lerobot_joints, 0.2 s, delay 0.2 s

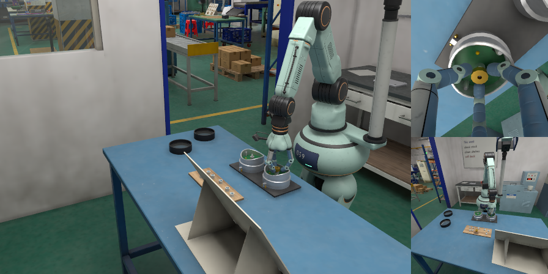R joints -18 22 128 -3 25 -169, 353 118 79, 0 0 -100, -98 -18 0, 26, tips 0 -21 146, 18 11 146, -19 11 146. Torso joints 312. Base. Camera 1201 1089 749, -44 -81 -39, -88 48 0
{"j1.pos": -18.1, "j2.pos": 22.2, "j3.pos": 128.1, "j4.pos": -3.4, "j5.pos": 25.3, "j6.pos": -169.1, "grip.pos": 18, "thumb_x.pos": 0.0, "thumb_y.pos": -20.5, "thumb_z.pos": 146.1, "index_x.pos": 17.6, "index_y.pos": 10.6, "index_z.pos": 146.4, "middle_x.pos": -18.9, "middle_y.pos": 10.5, "middle_z.pos": 146.1, "t1.pos": 312.4, "forward.pos": 0.0, "left.pos": 0.0, "turn_left.pos": 0.0}

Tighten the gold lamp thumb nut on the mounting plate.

{"j1.pos": -18.1, "j2.pos": 22.2, "j3.pos": 128.1, "j4.pos": -3.4, "j5.pos": 25.3, "j6.pos": -169.1, "grip.pos": 3, "thumb_x.pos": 0.0, "thumb_y.pos": -6.5, "thumb_z.pos": 140.8, "index_x.pos": -0.3, "index_y.pos": 0.0, "index_z.pos": 137.9, "middle_x.pos": -1.8, "middle_y.pos": 1.4, "middle_z.pos": 138.1, "t1.pos": 312.4, "forward.pos": 0.1, "left.pos": 0.1, "turn_left.pos": 0.0}
